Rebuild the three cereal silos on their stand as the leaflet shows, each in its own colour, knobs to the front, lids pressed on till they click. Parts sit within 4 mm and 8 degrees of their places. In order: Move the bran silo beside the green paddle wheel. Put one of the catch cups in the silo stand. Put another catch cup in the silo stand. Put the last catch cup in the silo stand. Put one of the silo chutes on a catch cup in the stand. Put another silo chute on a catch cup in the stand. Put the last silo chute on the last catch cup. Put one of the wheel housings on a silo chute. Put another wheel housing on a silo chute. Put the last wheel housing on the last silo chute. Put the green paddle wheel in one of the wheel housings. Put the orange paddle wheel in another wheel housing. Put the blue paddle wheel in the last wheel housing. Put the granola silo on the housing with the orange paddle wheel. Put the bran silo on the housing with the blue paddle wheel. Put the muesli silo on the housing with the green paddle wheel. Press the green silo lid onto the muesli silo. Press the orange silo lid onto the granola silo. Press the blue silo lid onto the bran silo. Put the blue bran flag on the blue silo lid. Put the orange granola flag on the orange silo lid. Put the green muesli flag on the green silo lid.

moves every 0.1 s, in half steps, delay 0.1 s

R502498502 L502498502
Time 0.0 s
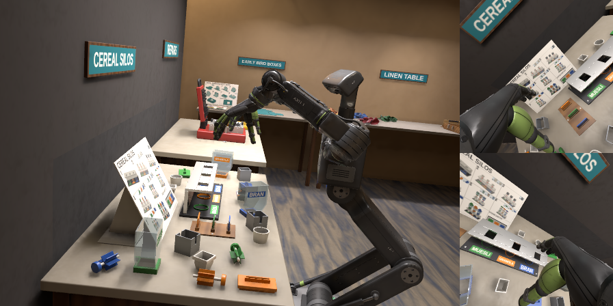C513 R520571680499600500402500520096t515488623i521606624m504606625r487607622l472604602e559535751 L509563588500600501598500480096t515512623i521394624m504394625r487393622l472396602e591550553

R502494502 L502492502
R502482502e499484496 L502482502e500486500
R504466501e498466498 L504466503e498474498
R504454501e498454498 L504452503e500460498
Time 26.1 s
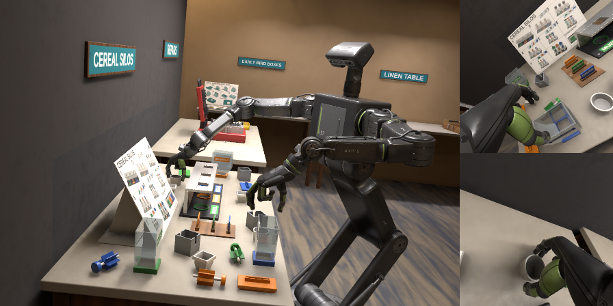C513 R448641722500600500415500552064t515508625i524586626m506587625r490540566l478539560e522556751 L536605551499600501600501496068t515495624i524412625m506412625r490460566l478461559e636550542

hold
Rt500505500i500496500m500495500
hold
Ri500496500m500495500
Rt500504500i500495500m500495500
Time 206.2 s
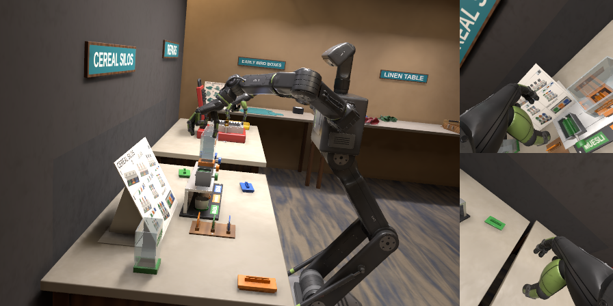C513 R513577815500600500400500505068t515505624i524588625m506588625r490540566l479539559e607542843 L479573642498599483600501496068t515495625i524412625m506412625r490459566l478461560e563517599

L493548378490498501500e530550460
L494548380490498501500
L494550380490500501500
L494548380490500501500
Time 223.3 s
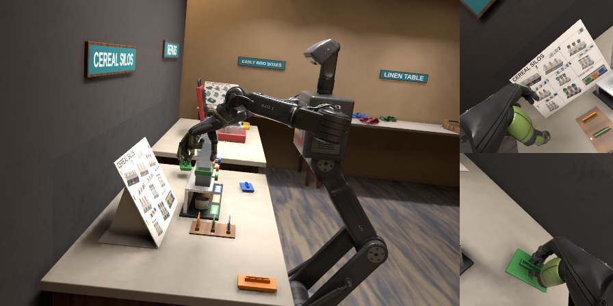C513 R454629759499600500401499489008t514535625i524557626m506558626r490540559l479539554e544557794 L481578578500600500600500495067t515494625i524412626m506412626r490460566l478460559e574540544

R517380440e494452500
R515380440r500501499l500501499e488450494
R515382440e484452488 Le500498500
R517384440
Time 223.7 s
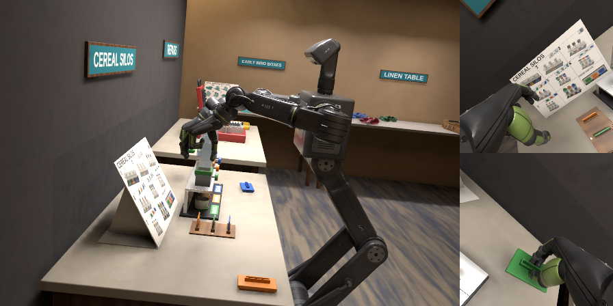C513 R457603746499600500401499489008t514535625i524557626m506558626r490541558l479540552e544547794 L481578578500600500600500495067t515494625i524412626m506412626r490460566l478460559e574540544

R517380440r499501499l500501499
R517382438
R517388434
R519402424
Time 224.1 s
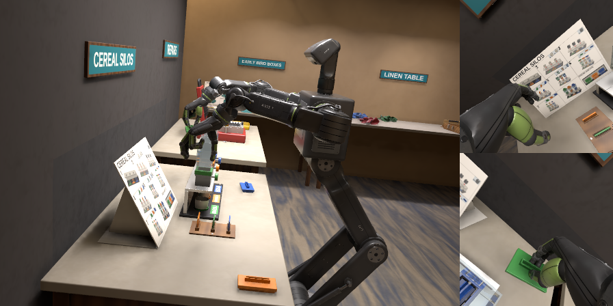C513 R461578733499600500401499489008t514535625i524557626m506558626r490542556l478542551e540537790 L481578578500600500600500495067t515494625i524412626m506412626r490460566l478460559e574540544

R523424410500504498500
R529450396e457452435
R532472382500506500500e455462427
R534484376500506500500e453470415
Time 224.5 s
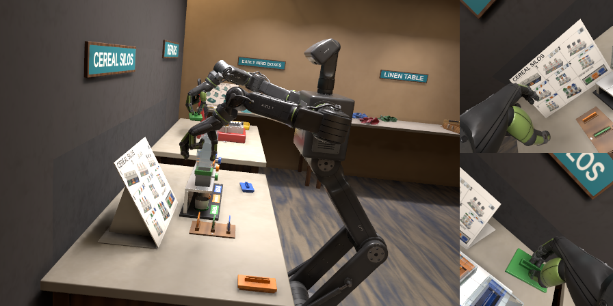C513 R465561713500600500400500491008t514535625i524557626m506558626r490542556l478542551e532526779 L481578578500600500600500495067t515494625i524412626m506412626r490460566l478460559e574540544

R534492374500506500500e455474405
R534496376500506500500e459478399
R534500376500506500500e464482392
R534502376500506500500e472482384
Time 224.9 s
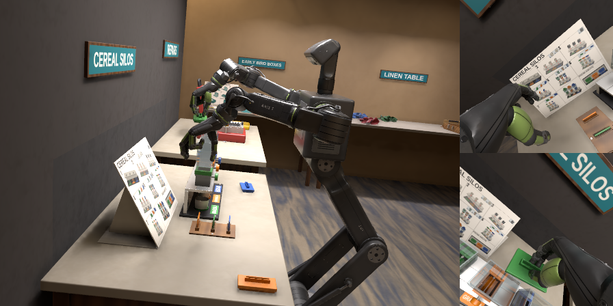C513 R473559685500600501400500496008t514535625i524557626m506558626r490542556l478542551e522520759 L481578578500600500600500495067t515494625i524412626m506412626r490460566l478460559e574540544

R534504376500506500500
R532512382
R530524394498504502500
R523532422
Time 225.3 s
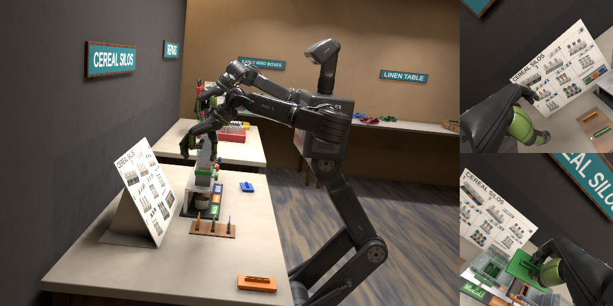C513 R479561657501600501400501500008t514535625i524557626m506558626r490542556l478542551e517517734 L481578578500600500600500495067t515494625i524412626m506412626r490460566l478460559e574540544

R515530454498502500500
R508522480
R504508496
hold
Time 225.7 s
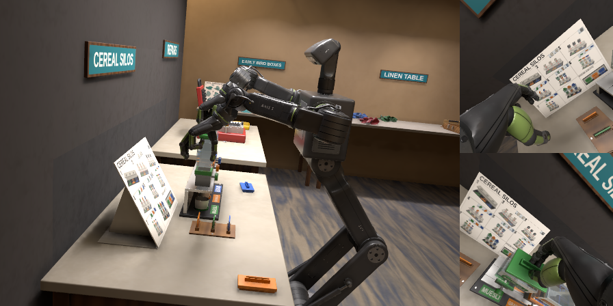C513 R483568644500600500400500502008t514535625i524557626m506558626r490542556l478542551e517520722 L481578578500600500600500495067t515494625i524412626m506412626r490460566l478460559e574540544

hold
hold
hold
hold
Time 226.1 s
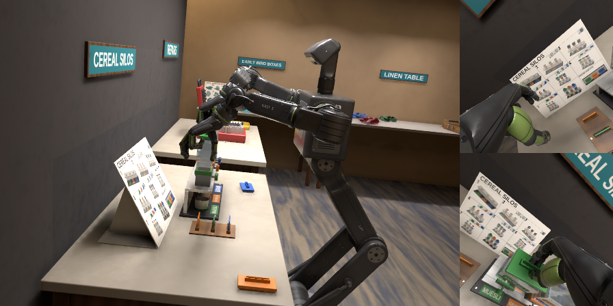C513 R483568644500600500400500502008t514535625i524557626m506558626r490542556l478542551e517520722 L481578578500600500600500495067t515494625i524412626m506412626r490460566l478460559e574540544

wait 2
R502498504500504500500
R502502504498512502500
R502504502498512502500
R502506502
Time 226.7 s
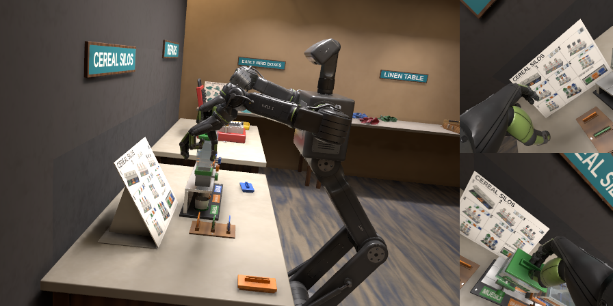C513 R483569644500600499400500507008t514535625i524557626m506558626r490542556l478542551e517520721 L481578578500600500600500495067t515494625i524412626m506412626r490460566l478460559e574540544

R500506504
R502508504
R502508504
R502508502
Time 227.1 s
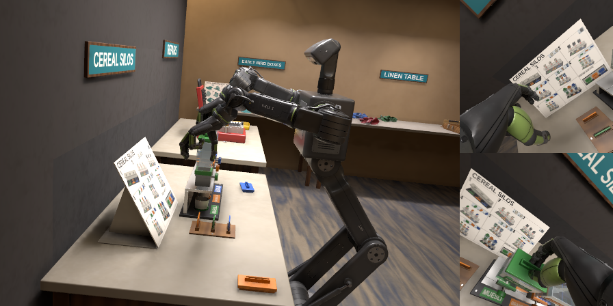C513 R483571645500600499400500508008t514535625i524557626m506558626r490542556l478542551e517521721 L481578578500600500600500495067t515494625i524412626m506412626r490460566l478460559e574540544

R502504502
hold
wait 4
R502504502
R502510502
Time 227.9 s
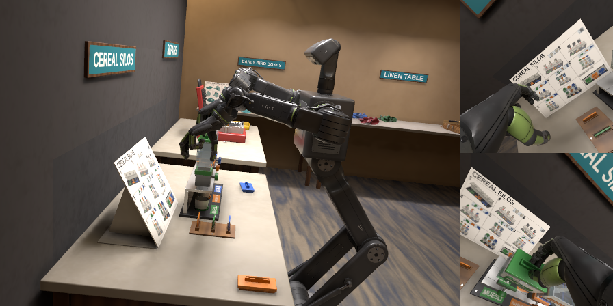C513 R482572644500600499400500508008t514535625i524557626m506558626r490542556l478542551e517522721 L481578578500600500600500495067t515494625i524412626m506412626r490460566l478460559e574540544

R502514504
R502520504
hold
hold
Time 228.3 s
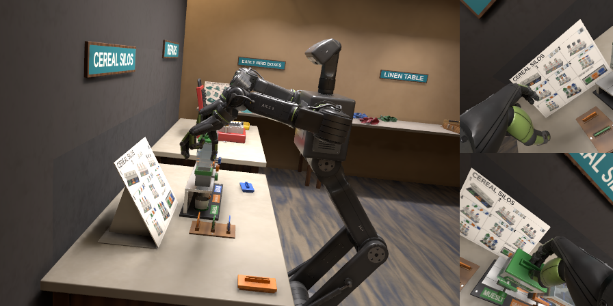C513 R483572644499600498400499508008t514535625i524557626m506558626r490542556l478542551e516522721 L482578578500600500600500495067t515494625i524412626m506412626r490460566l478460559e574540544

hold
R502508502t501511497i499495498m500495498 L504508488502492498500t500489500i500511500m500512500
R502500502500500500500t501500500i500500501m500499500 L510518468504482496500
Rt500498500i500502500m500502500 L519534440508466492500t500490500i500511500m500512500
R504500502t500496500i500504500m500504500 L529546418510454492500t500491500i500512500m500513500
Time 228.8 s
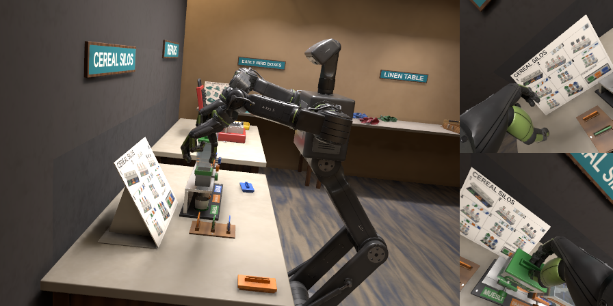C513 R482572644500600498400500508009t514534625i524558626m506558626r490542556l478542551e517522720 L482580575502600502600498501051t515486625i524421626m506421626r490460566l478460559e575541544

R506498502t500493499i500509499m500508499r500499502l500499501 L537556401510446492500t500490500i500511500m500506500
R504496502t501493499m500506499l501497503 L539558395508442490500t500491500m500506500
R504488500i500504500m500503500r500499506l500499504 L537560395506440490500t500498499i500503499m500503499
R504474502t501500500r500499504l500499503 L537560397504440492500t500493498i499505499m500507498r500500498l501500499
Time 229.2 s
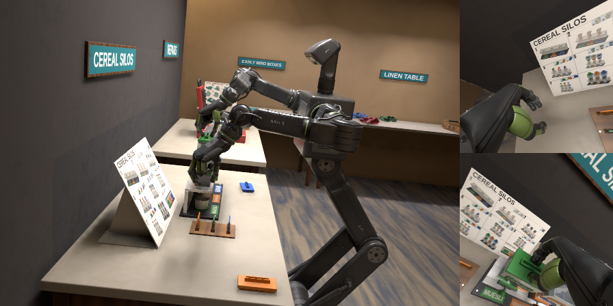C513 R483572644500600498400500508023t514528624i524565625m506565625r490541558l478540552e517522721 L489592554506599512592490539028t515475625i524433626m506431626r490460566l478460559e584545542

R506454516i500499500l500501504 L537560397500442494500t500497499i500502499m500502499r499500500l501501500
R507440538500498500500t500502500r500500502 L539560397496442494500t500492498i499503499m500503499r500500499l500500499
R505448572r500500502 L539560399494442496500t501489498i499505499m500504499r500500497l500500497
R503466604r500500502l500500501 L537560399492444498500t501489497
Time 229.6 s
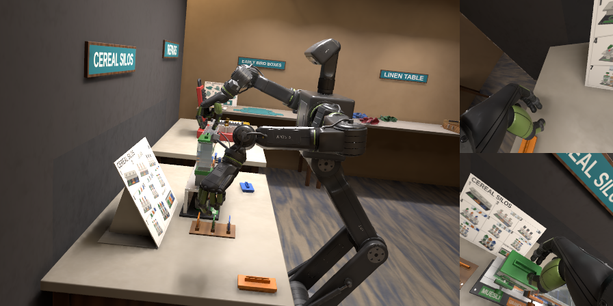C513 R483563647499600498400499507023t515527624i524565625m506566625r490540562l478540557e518517724 L496607531506599516565484575018t516470623i523437624m506436624r490460565l479461559e587547542

R504484624r500500502 L537560401488446498500t499506502i501496501m500496501r500500502l500500502
R504498632r500500502 L537558403484448498500r500500502l500500502
R504504634r500500502l501499501 L535556406484450498500r500500502
R504506634502500498500 L531552414484456500500r500500501l501500501
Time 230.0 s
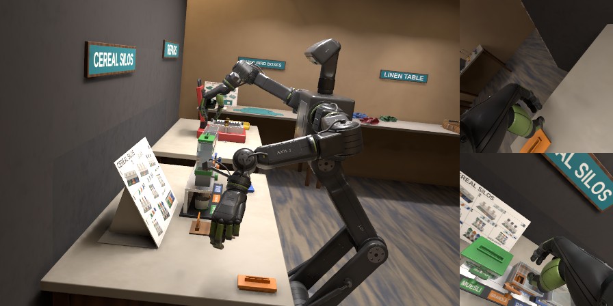C513 R484559669499600498400499507023t515528624i524565625m506566625r490540565l478540558e520516749 L503619512502599511533489594014t516466623i523438625m506437624r490460564l478461558e583547542

R506506634 L523538438486468500500
R506504634l500499501 L513522462490480500500
R504504634 L508508484494490500500
R504506634
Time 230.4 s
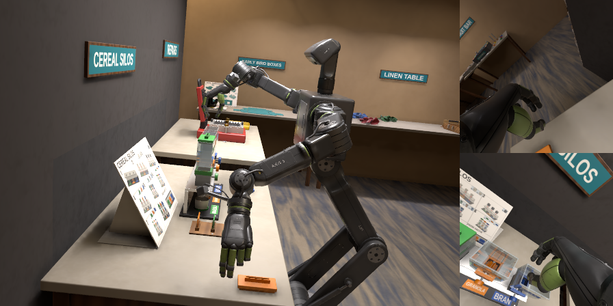C513 R484561702499600499400500507023t515528624i524565625m506566625r490540566l479539559e530521775 L509630494501600501503499600022t515472624i524435625m506434625r490460566l479461559e575548543

R504510634502500500500
R504516632 L500498502
R504524630
R504528630
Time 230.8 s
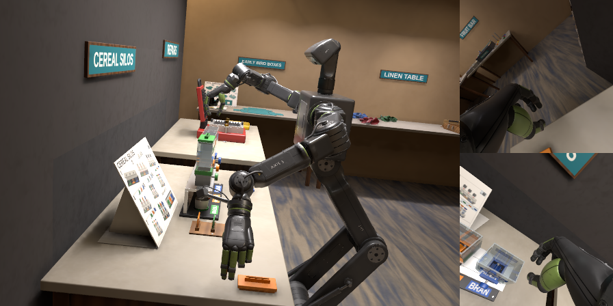C513 R485563731499600500400500507023t515528624i524565625m506566625r490540566l478539560e548530795 L509630493501600500501500600023t515472624i524435625m506434625r490460566l479461559e575549544

R504532630
R504532628
R504532620
R504532608
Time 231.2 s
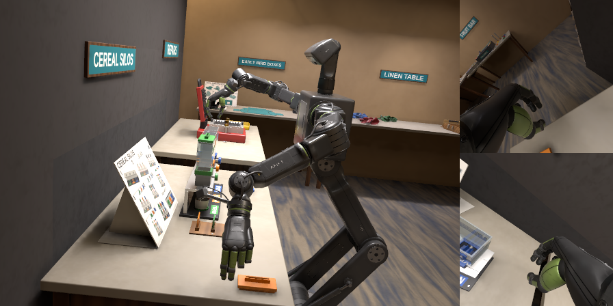C513 R485570759500600500400500507023t515528624i524565625m506566625r490540566l478539560e567539806 L509630493501600500501500600023t515472624i524435625m506434625r490460566l479461559e574549544

R503526578
R503518546
R502510520
hold
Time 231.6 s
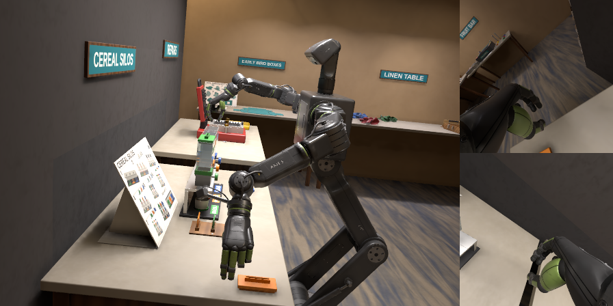C513 R485576776500600500400500507023t515528624i524565625m506566625r490540566l478539560e577542809 L509630493501600500501500600023t515472624i524435625m506434625r490460566l479461559e574549544

R502498502
hold
B499499500
B493494500
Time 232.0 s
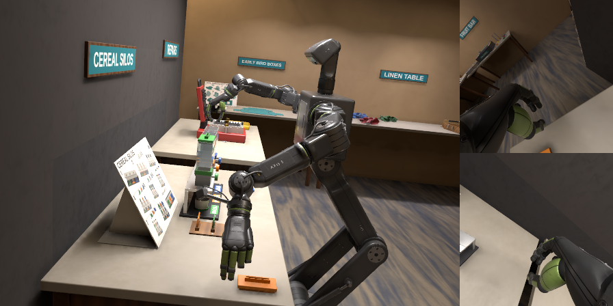C513 R485577777500600500400500507023t515528624i524565625m506566625r490540566l478539560e578543809 L509630493501600500501500600023t515472624i524435625m506434625r490460566l479461559e574549544

B481486500
R508498506500500500500 B469476499
R514496510 B461470499
B459469499
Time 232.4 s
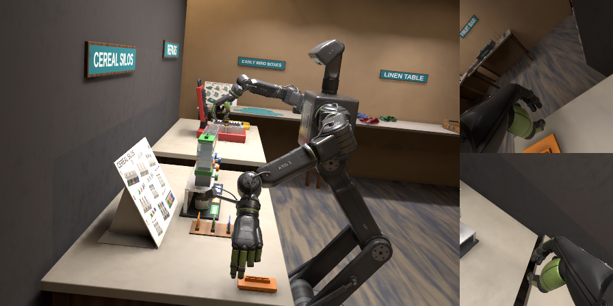C513 R494577784500600501400500507023t515528624i524565625m506566625r490540566l478539560e586543815 L518631500501600500501500600023t515472624i524435625m506434625r490460566l479461559e582548549

B464473499
B474480499
B487490500
hold
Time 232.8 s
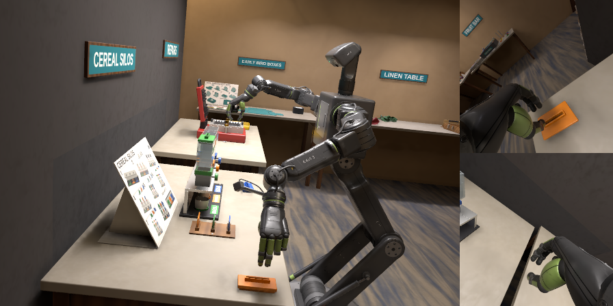C513 R511576797499600500400499508023t515528624i524565625m506566625r490540566l478539560e601542826 L534628512500600499502501600023t515472624i524435625m506434625r490460566l479461559e597549561

hold
hold
hold
hold
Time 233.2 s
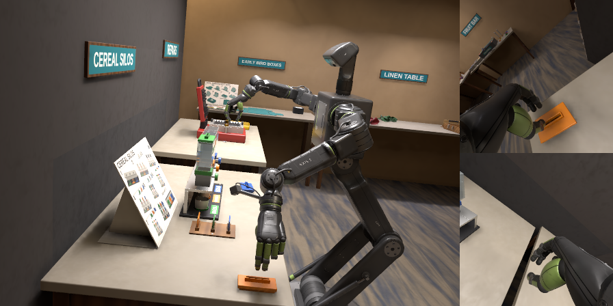C513 R508577794500600501400500507023t515528624i524565625m506566625r490540566l478539560e601542827 L531631510501600500502500600023t515472624i524435625m506434625r490460566l479461559e597549561

hold
hold
hold
hold
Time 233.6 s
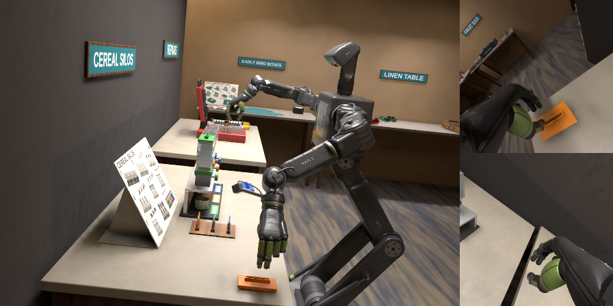C513 R510577796500600500400500507023t515528624i524565625m506566625r490540566l478539560e602542827 L532630511501600500502500600023t515472624i524435625m506434625r490460566l479461559e598549561

L498514504t500499500i500501500m500501500
L496532508t501496499
L494548510t501491498i499503499m500503499r500500498l500500498
L494554510500500502500t500498500i499500500m500501500r500499500l500501500
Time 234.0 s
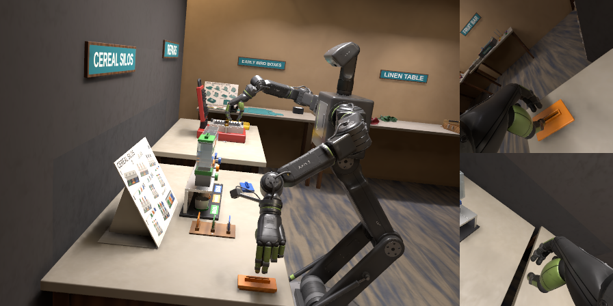C513 R510577795500600500400500507023t515528624i524565625m506566625r490540566l478539560e602542827 L531635512501600500502500600019t515469624i524435625m506435625r490460566l479461559e595549562

L498542506t500496499i500502499m500502499r500500499l500500499
L500524502t499505501i501499501m500500501r500500501l500500501
L502510502
Lt500505501m500499501
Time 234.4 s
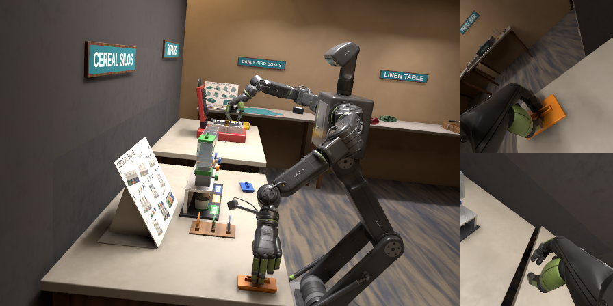C513 R509577795500600500400500507023t515528624i524565625m506566625r490540566l478539560e602542827 L530643513500600500501500600015t515466623i524437625m506436625r490460565l479461559e590553564

Lt500505501
Lt500505501
Lt500499501i500504500m500504500
Lt500498501
L502504502i500505500m500505500
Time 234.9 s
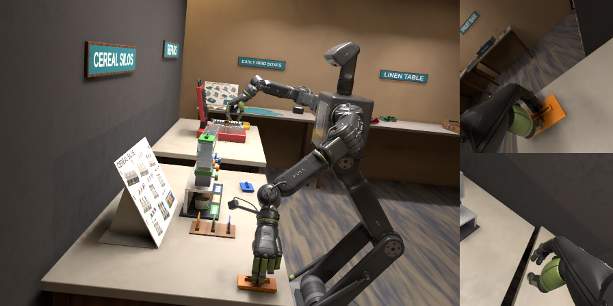C513 R510577796500600500400500507023t515528624i524565625m506566625r490540566l478539560e602542827 L530643513499600500501500600015t515468624i524438625m506438625r490460566l479461559e590553564

Lt500496500i500501500m501500500
Lt500495500
Lt500494500
Lt500494500m499501500
Lt500493499
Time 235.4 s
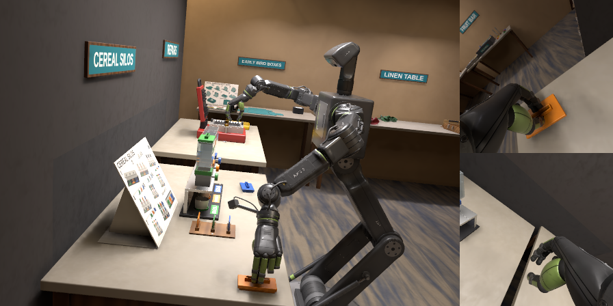C513 R510577796500600500400500507023t515528624i524565625m506566625r490540566l478539560e602542827 L530642513499600500501500600013t515466625i524438626m507437626r490460566l479461559e590553564

Lt500492499
Lt501490497i499506499m500505498
Lt502483493i498510497m500509496r500500497l500500498
Lt502478491i498513496m499511495l501500497
L502504500r500500497
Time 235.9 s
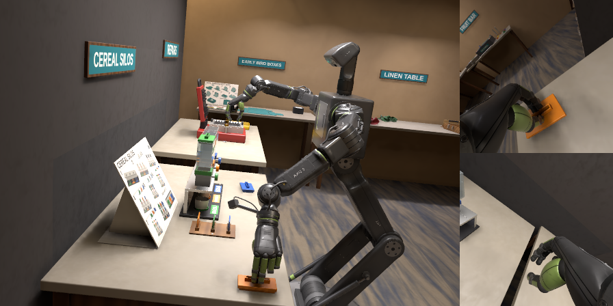C513 R510577796500600500400500507023t515528624i524565625m506566625r490540566l478539560e602542827 L530643513499600500501500600009t515462625i524438626m507438626r490460565l479461559e590553564

L500496504i498511496r500500497l501499497
L498482510500504500500r500500497
L493458532500510500500r500500497l500500498
L487436554500514500500r500500497l500500498
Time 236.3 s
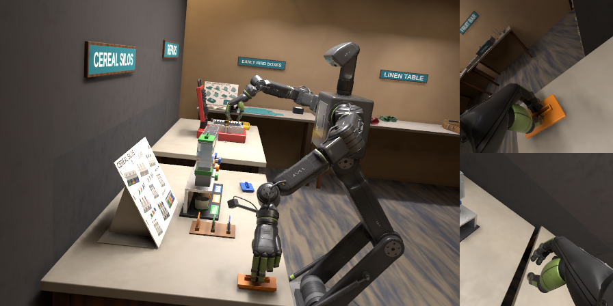C513 R509577795500600500400500507023t515528624i524565625m506566625r490540566l478539560e602542827 L530642514500600500503500600008t515462625i524440626m506439625r490460561l479460555e592552563

L479422578500520500500
L474418594500526500500r500499498l500499498
L470418603500528500500
L470418605500528500500
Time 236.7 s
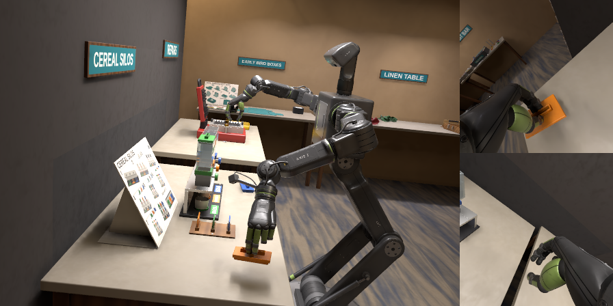C513 R510577795500600500400500508023t515528624i524565625m506566625r490540566l478539560e602542827 L526626530500600500517500598008t514462625i524440626m506439625r490460558l479460553e601548561

L470420603502528500500m500509496r499499499l500499499
L470422603502528500500
L472422605502528500500
L472420605502530500500r500499499
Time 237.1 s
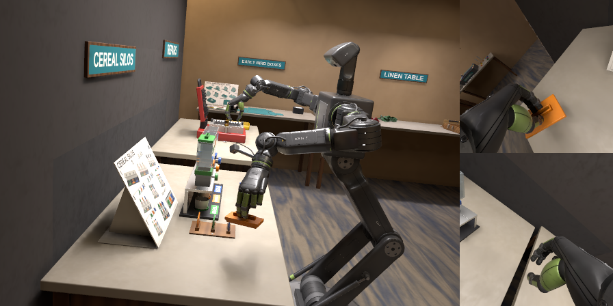C513 R510577795500600500400500507023t515528624i524565625m506566625r490540566l478539560e602542827 L519609552499600500538500593008t514462625i524440626m506439625r490459557l478459551e604546560

Re500500498 L472422605502530498500e466482507
L470422605502528498500e456476511
L470420603500528500500
L472422603500528500500
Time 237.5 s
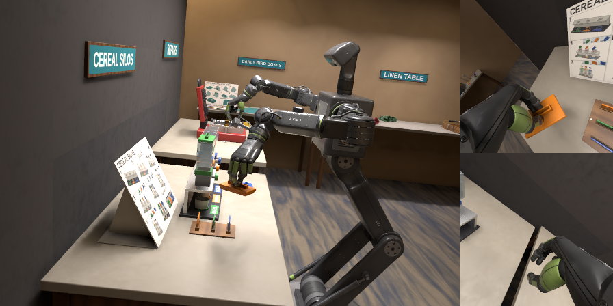C513 R510577795500600500400500507023t515528624i524565625m506566625r490540566l478539560e602543827 L513592575500600500557500582008t514462625i524440626m506439625r490458556l478458551e597543562

L472422603502528500500
L472422603502528500500
L472422603502528500500e439456531
L472422605502528500500
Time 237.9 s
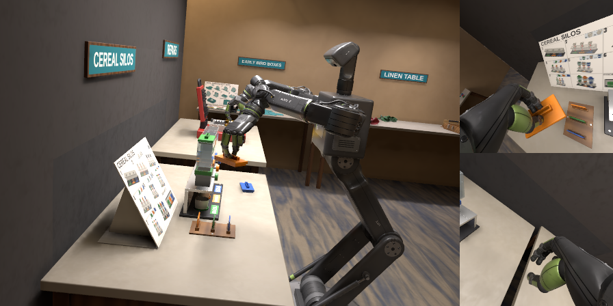C513 R509577795500600500400500507023t515528624i524565625m506566625r490540566l478539560e602543827 L506575597500600500573500568008t514462625i524440626m506439625r490458556l478458551e584537566

L472428607502530500500
L472438611502530500500
L468454615500532500500
L468470619500534500500e437466561
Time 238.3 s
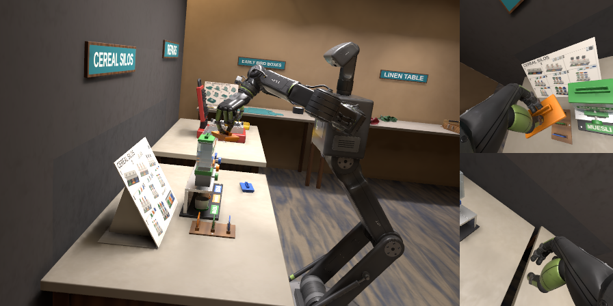C513 R510577796500600500400500507023t515528624i524565625m506566625r490540566l478539560e602543827 L500560621500600501587499550008t514462625i524440626m506439625r490458556l478458551e570527575

L468484623502534502500
L468492625502534502500
L468502625502534500500
L468510621502534500500e447496573
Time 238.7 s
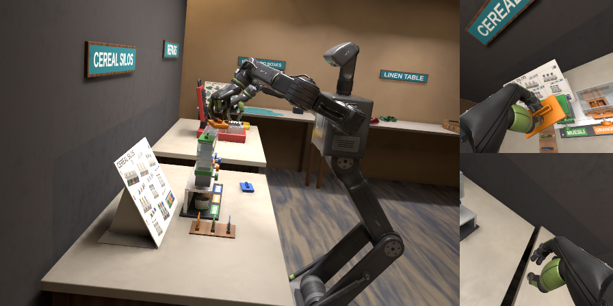C513 R509577796500600500400500507023t515528624i524565625m506566625r490540566l478539560e602543827 L492556648501600500596499526008t514462625i524440626m506439625r490458556l478458551e556522589

L472528609502530502500
L476542590502526502500
L485542562502518502500
L493532534502510502500
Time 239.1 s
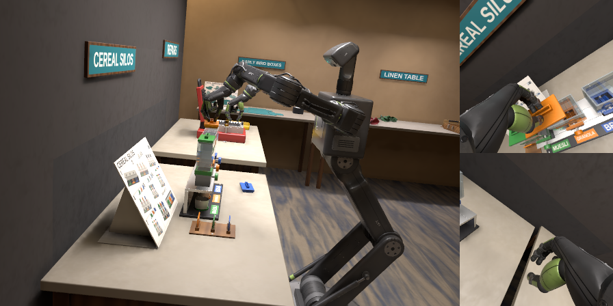C513 R509577796500600500400500507023t515528624i524565625m506566625r490540566l478539560e602543827 L486560670501600500600499506008t514462625i524440626m506439625r490458556l478458551e546523605

L498516512
L500504500500502502500
hold
hold
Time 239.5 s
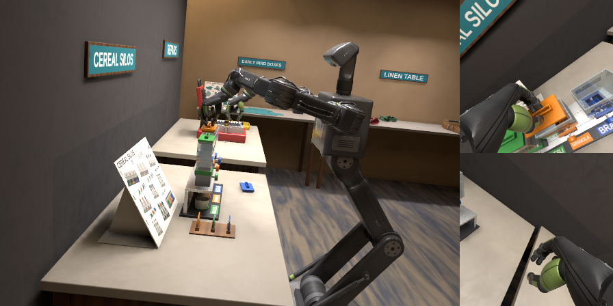C513 R510577796500600500400500507023t515528624i524565625m506566625r490540566l478539560e602543827 L484566677500600500600500498008t514462625i524440626m506439625r490458556l478458551e544526607

hold
hold
L502498494
hold
hold
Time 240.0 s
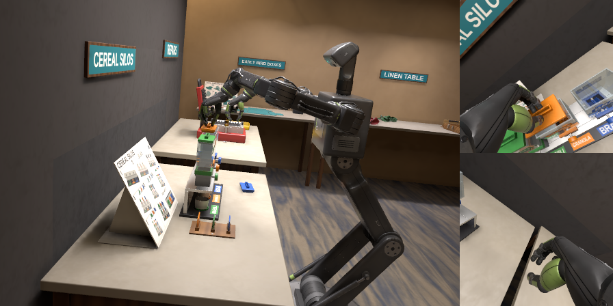C513 R509577796500600500400500508023t515528624i524565625m506566625r490540566l478539560e602543827 L484566677500600500600500498008t514462625i524440626m506439625r490458556l478458551e544526607

hold
L504500500
L504504502500500498500
L506506504
L506506506
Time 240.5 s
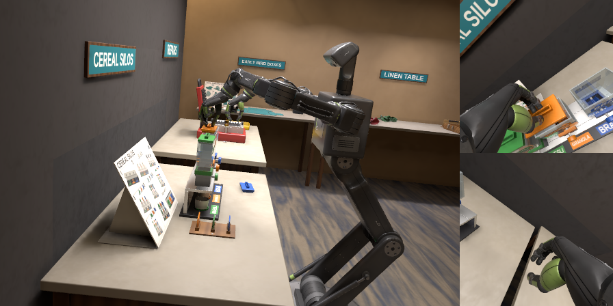C513 R510577796500600500400500507023t515528624i524565625m506566625r490540566l478539560e602543827 L484567677501600500600499498008t514462625i524440626m506439625r490458556l478458551e544526607

L506506506
L504506502
L502506498t504479492i498511496r500499500
L502506498
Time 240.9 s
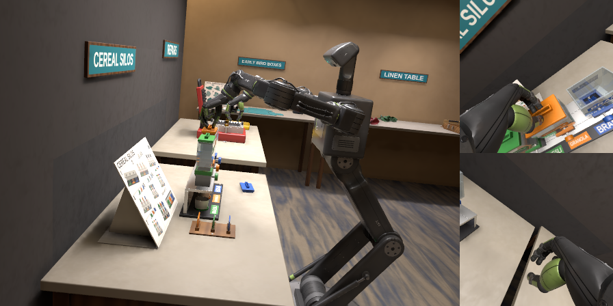C513 R510577796500600500400500507023t515528624i524565625m506566625r490540566l478539560e602543827 L485569679501600500600499498008t514462625i524440626m506439625r490458556l478458551e543527608

L502508498
L502508498498500500500
L504506498
L504502498
